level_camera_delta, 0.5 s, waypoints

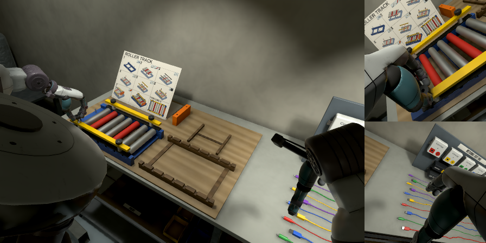R 342 475 376, 0 100 0, 72 0 70, 119, tips 21 -14 152, 30 130 154, 6 130 155. L -452 649 898, 0 100 -1, -63 0 -78, 19, tips 21 -38 153, 30 -76 154, 5 -78 155. Base. Camera 795, 3 59 81, 100 -6 0

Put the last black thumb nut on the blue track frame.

R500500500t500500500 L502513501502500501484t500484496i500507498m501509497 B500500500
